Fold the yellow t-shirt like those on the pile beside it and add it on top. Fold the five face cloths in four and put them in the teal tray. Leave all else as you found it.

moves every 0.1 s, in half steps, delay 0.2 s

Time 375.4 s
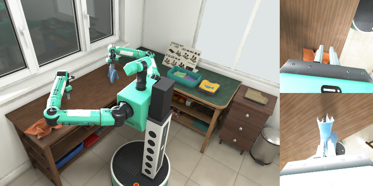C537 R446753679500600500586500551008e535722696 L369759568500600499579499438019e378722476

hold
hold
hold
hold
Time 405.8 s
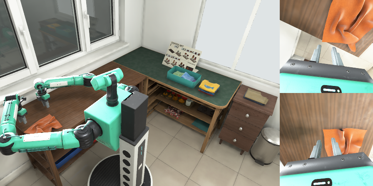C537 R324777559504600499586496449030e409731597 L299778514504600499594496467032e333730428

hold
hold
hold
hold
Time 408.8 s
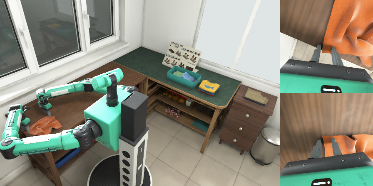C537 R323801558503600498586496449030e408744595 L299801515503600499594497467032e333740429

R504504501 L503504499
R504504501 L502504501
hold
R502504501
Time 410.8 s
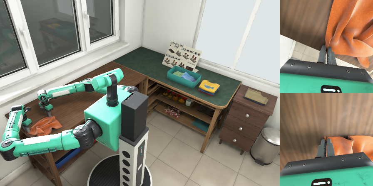C537 R326802557503600498586497449005e410744597 L302802514503600499594497467006e333741427

hold
hold
R504504500
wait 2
R504494500 L503494499
R504484500 L503484499
R502478501 L503478499
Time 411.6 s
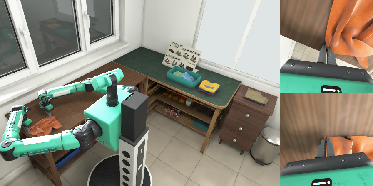C537 R326802556503600498586497449005e410744598 L302802514503600499594497467006e333741427

R502474501 L504474500
R504474500501500498500 L504474500
R504476501 L502476501498500499500
R502486501
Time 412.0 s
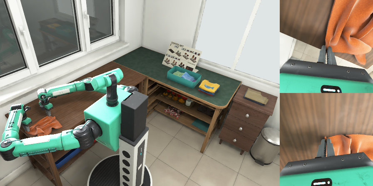C537 R327797556503600498586496449005e410742598 L302797514503600499594497467005e333739426

L502494501
hold
hold
hold
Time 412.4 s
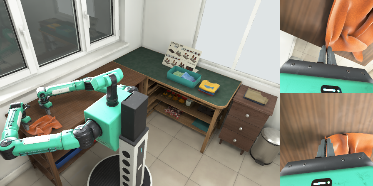C537 R326795556504600498586496449005e409741597 L302795514504600498594496467005e333738427

hold
R505488498 L505488498
R509474495501500503500 L508476497501502503500
R513458494 L513460494501504503500
R517448494501500503500 L518450492501506503500
R519442495501502503500 L518442492501506503500
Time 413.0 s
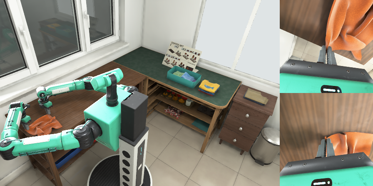C537 R328791555503600499586497449005e410738599 L303791513503600499594497465005e334737425

R519440495 L518440492501506503500e500474494
R520440497501500503500 L519440497501506503500e500474496
R520440497501500503500e500484504 L518440498501508503500e501476498
R520440499501502503500e507476509 L515440500501506503500
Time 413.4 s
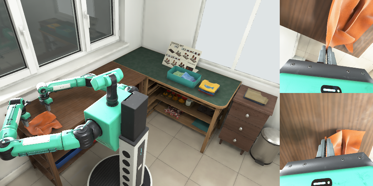C537 R331780554501600500586499449005e411732602 L306780511501600500592499461005e334731422

R521442502501502503500 L514440501501506503500
R522438504502502505500 L515438506502506505500
R521438506504502506500 L516440508502506505500
R522438509504502506500 L517438511504506506500
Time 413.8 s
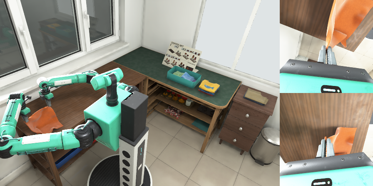C537 R335767554499600501585502448005e414726605 L309767511499600501590502457005e334726421

R525438512502502505500 L520438514503506508500
R526438515504500506500e522452520 L521438517502506507500
R528440517504502506500e523444518 L522440521502506505500
R528442517504502506500e523456518 L524442522504506506500
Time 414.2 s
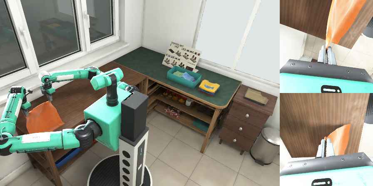C537 R340752557493600504584508447004e417717609 L313753514493600504588508453005e334721423

R528446522504502506495e524468520 L523446524503506508500
R527454525504502506500e528464522 L524454527503506508500
R525458529503502508500e532454521 L523458528504506506500
R527460534503502508500e534464524 L523460535504506506500
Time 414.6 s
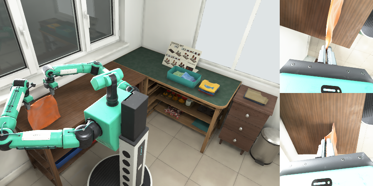C537 R345742561489599508583513446003e423708614 L317743519489599506585513449005e334716427

R530462540504504506500e536480529 L524462542505506509500
R531466547504504506500 L525464551505506509500
R534468550504504506500 L526468555506506507500e500476545
R535472553504504506500 L527472558506506507500
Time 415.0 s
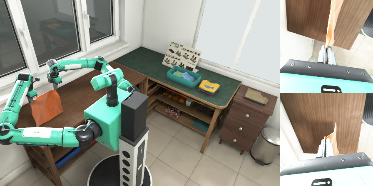C537 R350734569484598511581519445003e432701620 L322734527484598510582519446005e334712435

R535476553506504507500 L529476557503506508500
R533484552506504507500 L529484557503504508500
R533490552504502506500 L528490554506504507500
R533492552504502506500 L528492554506504507500
